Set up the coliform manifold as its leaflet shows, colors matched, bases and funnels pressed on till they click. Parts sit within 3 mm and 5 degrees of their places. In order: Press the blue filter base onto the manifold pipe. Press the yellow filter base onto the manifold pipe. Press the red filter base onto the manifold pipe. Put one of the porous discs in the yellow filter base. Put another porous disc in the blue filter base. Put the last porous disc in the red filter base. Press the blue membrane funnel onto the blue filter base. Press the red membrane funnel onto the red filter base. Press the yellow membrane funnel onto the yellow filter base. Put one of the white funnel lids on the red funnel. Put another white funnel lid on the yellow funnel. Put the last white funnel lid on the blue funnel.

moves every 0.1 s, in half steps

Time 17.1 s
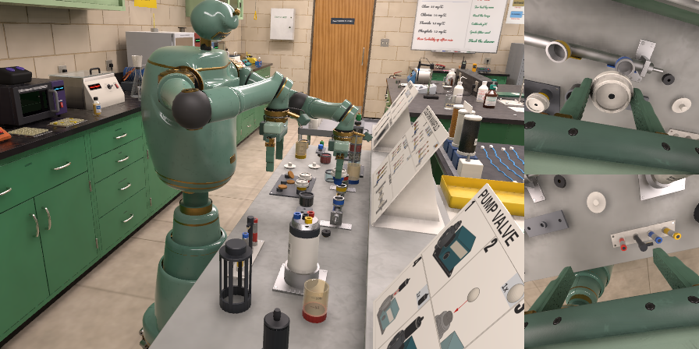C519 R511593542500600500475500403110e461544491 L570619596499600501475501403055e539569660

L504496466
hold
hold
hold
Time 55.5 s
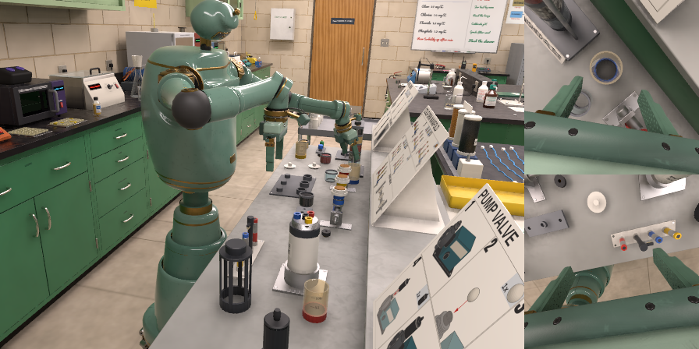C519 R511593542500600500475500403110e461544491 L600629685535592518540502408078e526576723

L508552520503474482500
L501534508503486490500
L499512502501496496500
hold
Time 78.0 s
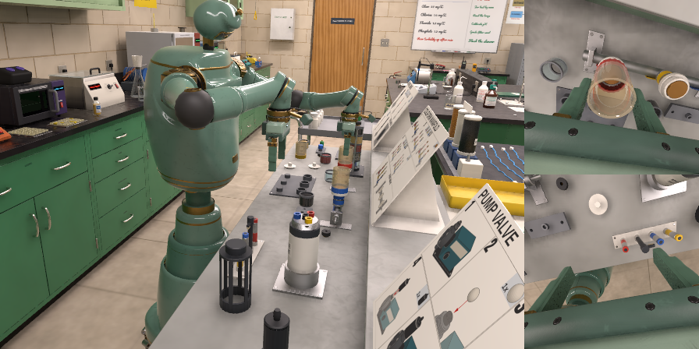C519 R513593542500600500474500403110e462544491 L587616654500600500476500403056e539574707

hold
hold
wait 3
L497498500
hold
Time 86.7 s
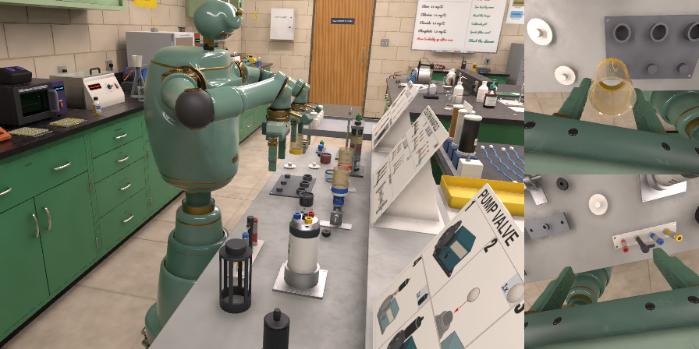C519 R513593543500600500474500403110e462544491 L542616699500600499452499412056e497559755

L515492452e538576464
L519488442501496498500e549552459
L529482425498492499500e571540445
L540478410498492499500
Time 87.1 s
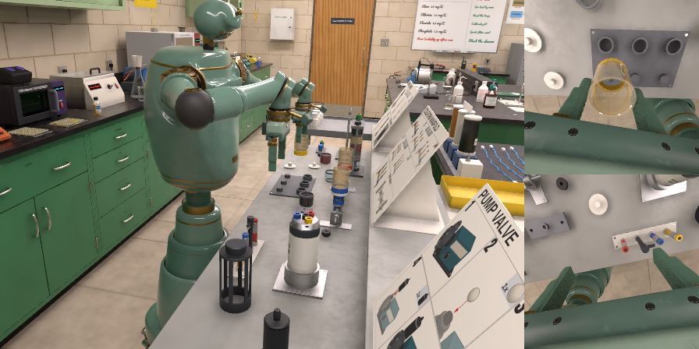C519 R513593542500600500474500403110e462544491 L546613685500600500456500410056e509572745

L546478405500492500500
L549476404498492499500
L549476407498490499500
L547476406498490499500
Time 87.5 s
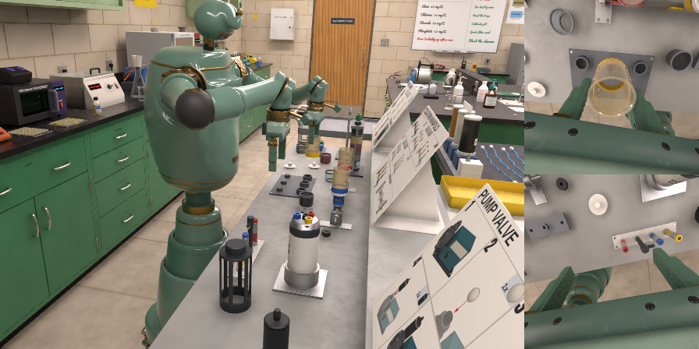C519 R513593542500600500474500403110e462544491 L557608665499600501462500408056e528574728

L549476404498490499500
L549478407498492499500
L548478409498492499500
L547478406497490498500
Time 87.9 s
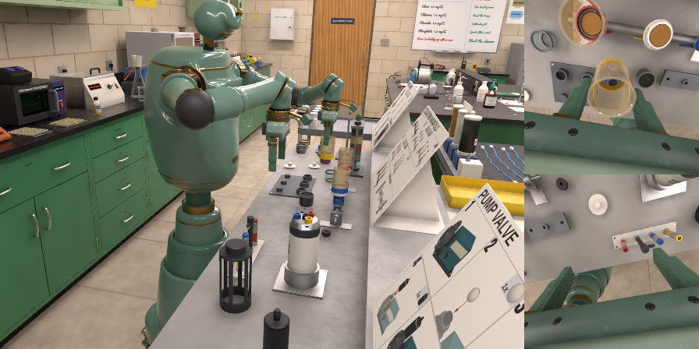C519 R513593542500600500474500403110e462544491 L568603644499600501468501405056e541570707

L548478409497490498500
L546480412498490499500
L537484428498492499500
L527488448e504496439
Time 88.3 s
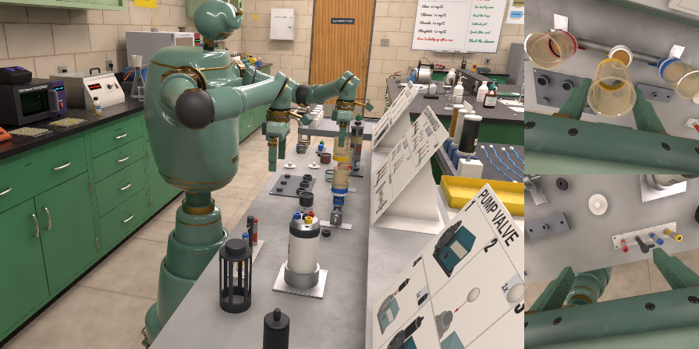C519 R513593542500600500474500403110e462544491 L577599626500600501474501403056e546565687

L512494477
hold
L499500502497498500500
L499500502
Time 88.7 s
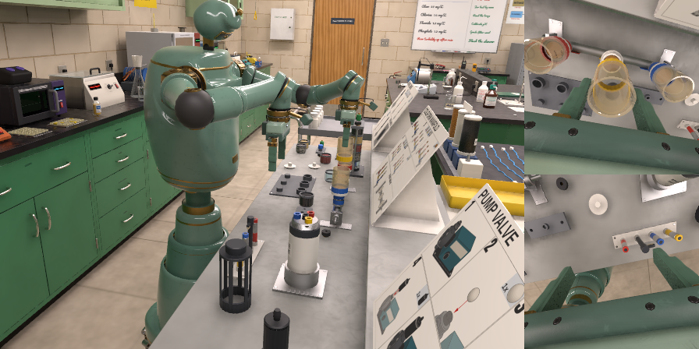C519 R513593542500600500474500403110e462544491 L579598622500600500475500403056e546565683

hold
hold
hold
L500500503
hold
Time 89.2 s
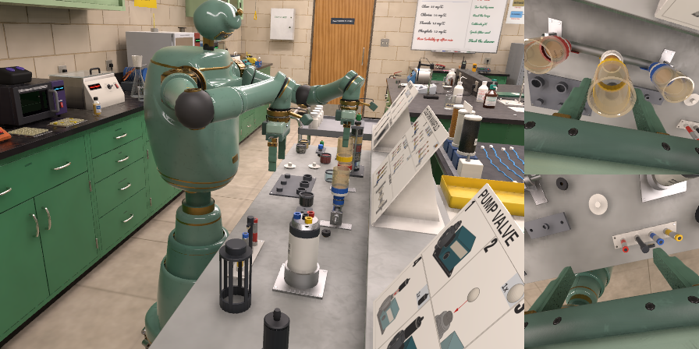C519 R513593542500600500474500403110e462544491 L579599623500600500475500403056e546565684

hold
L500526500
L499552502
L497562500
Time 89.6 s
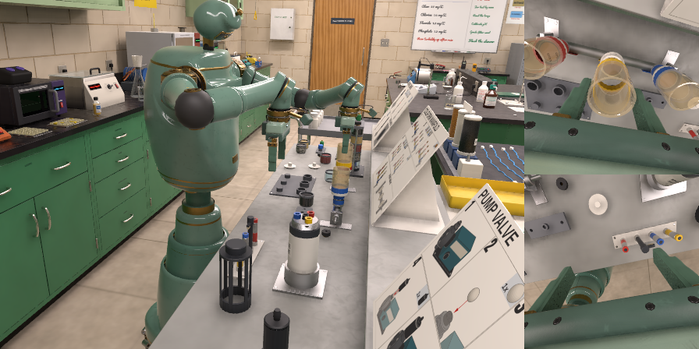C519 R513593542500600500474500403110e462544491 L579606623500600500476500403056e545569684

L498558499
L498544499e485538494
L497532500
L499526502
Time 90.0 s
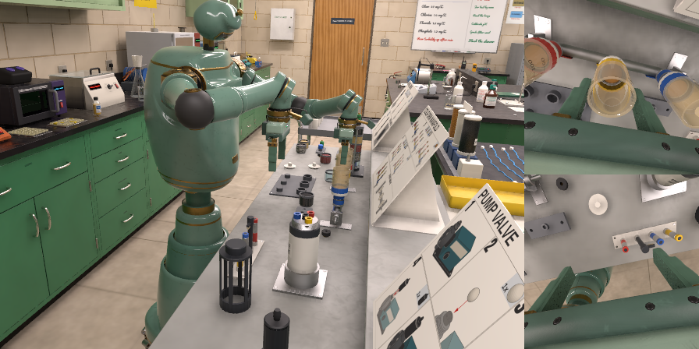C519 R513593542500600500474500403110e462545491 L579616623500600500475500403056e541577683

L500524500
L500526500
L499526502
L499512502
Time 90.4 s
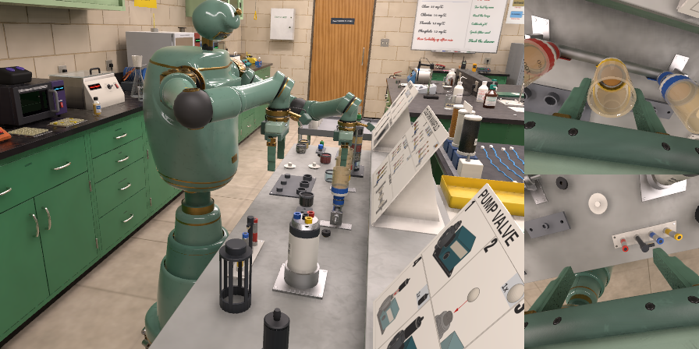C519 R512593542500600500474500403110e462544491 L579617623500600500476500403056e541579682

L499496502
L499492502
hold
hold
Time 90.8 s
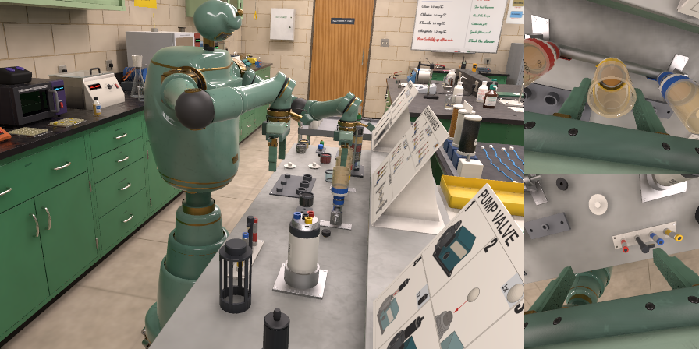C519 R513593542500600500474500403110e462545491 L579617623500600500476500403056e541579683

hold
L499492502500502500519
hold
L497496500502500501500
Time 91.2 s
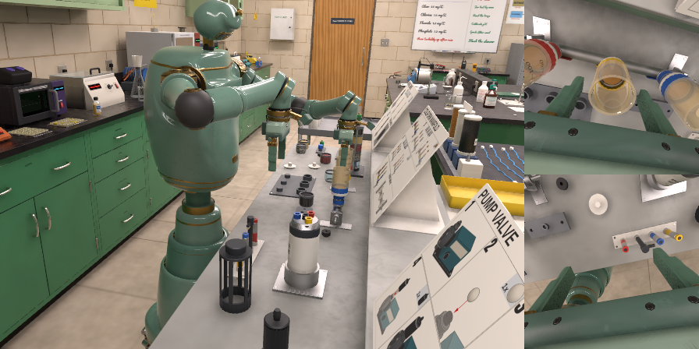C519 R513593542500600500474500403110e462544491 L579616623500600500475500403075e541578683

hold
L500496500
L500474500
L498446503
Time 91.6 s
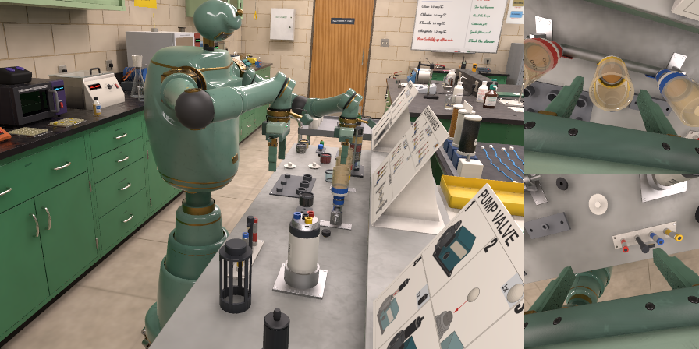C519 R513593542500600500474500403110e462545491 L579612623500600500475500403075e542576683

L494424515e518454520
L487422532500500500491e515448540
L479456561e507458576
L468498586500500500487
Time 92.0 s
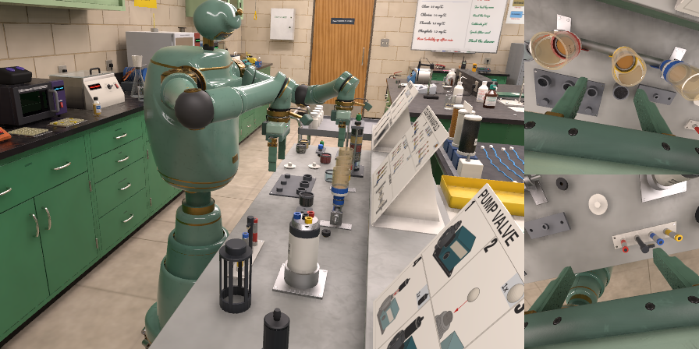C519 R513593542500600500474500403110e462544491 L576600632501600500475500403060e545566693

L463526596
L463536596500500503494
L464540595
L466540596500500503494e447526588
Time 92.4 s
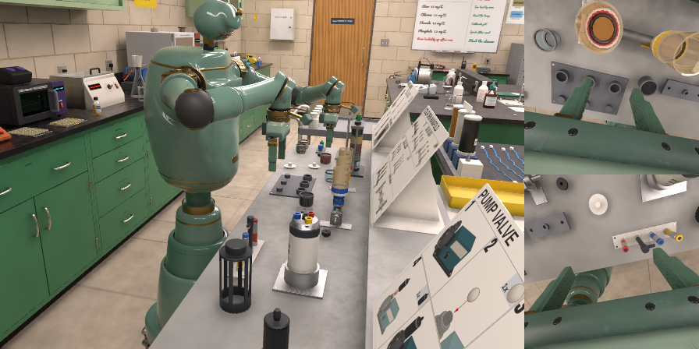C519 R513593542500600500474500403110e462544491 L568608653501600500475500403048e538570714

L469538596e442524581
L470540597502500501494e437518581
L475542597e435510577
L481542599502500501497e433502573
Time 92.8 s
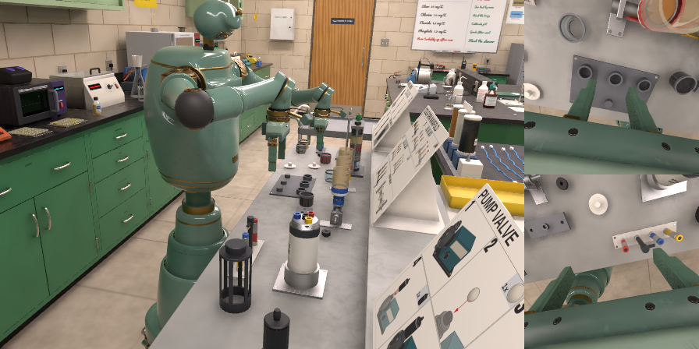C519 R513593542500600500474500403110e462544491 L562617674500600500475500403040e524574732

L486540598e433494566
L490540596e437488558
L496542598
L502542597
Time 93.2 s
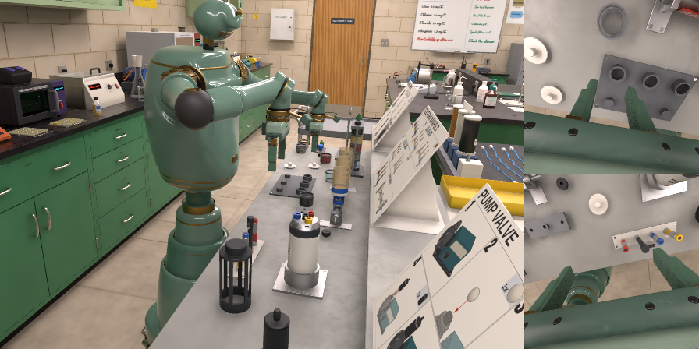C519 R513593542500600500474500403110e462544491 L561626696500600500475500403040e510572745

L506542598
L510542596
L514542594
L519542594
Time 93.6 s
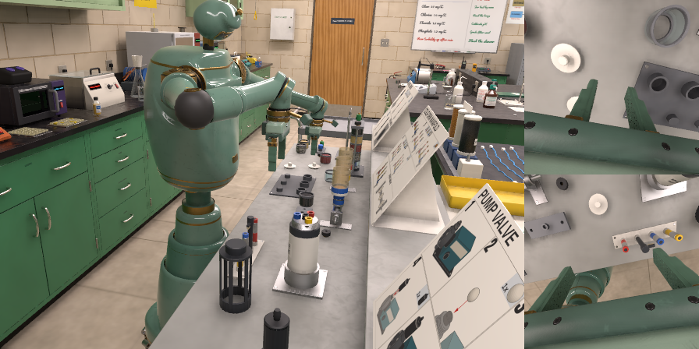C519 R513593542500600500474500403110e462544491 L564636717499600500475500403040e503566751

L519542594
L518540589
L516536578
L513526558
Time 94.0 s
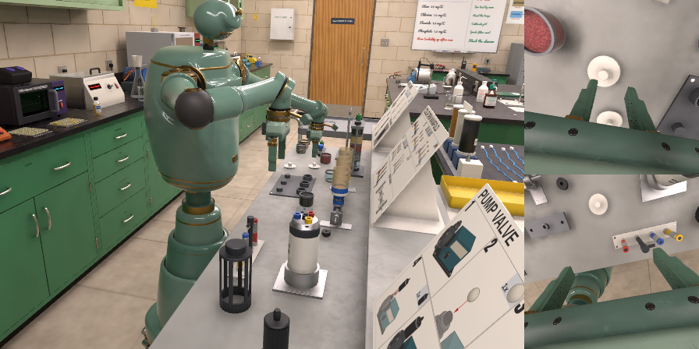C519 R513593542500600500474500403110e462544491 L568645735499600500475500403040e501567752

L505514531
L501504508
hold
hold
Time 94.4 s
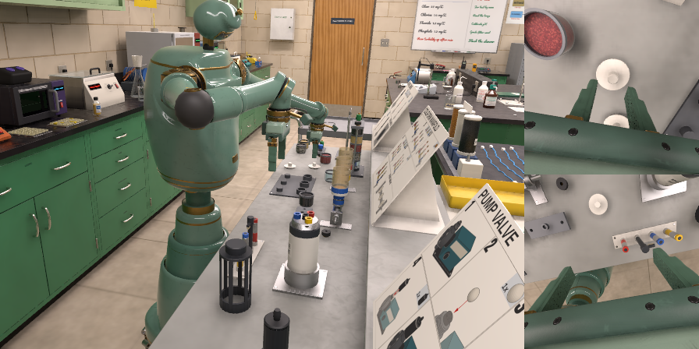C519 R513593542500600500474500403110e462544491 L568646737500600500475500403040e501568751

hold
hold
L500520500
L500542497
L501548496
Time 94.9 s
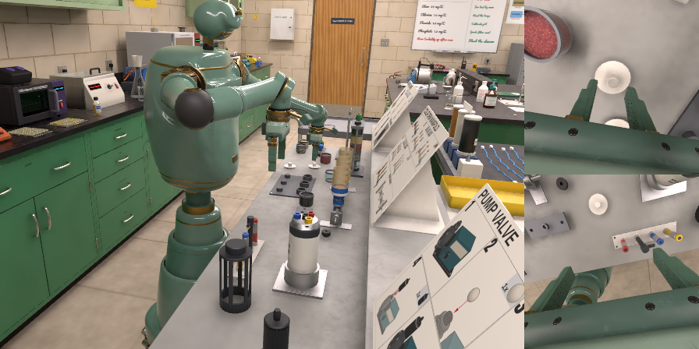C519 R513593542500600500474500403110e462544491 L568650737500600500475500403040e501571750

L500542500
L497526500
L498508499
hold
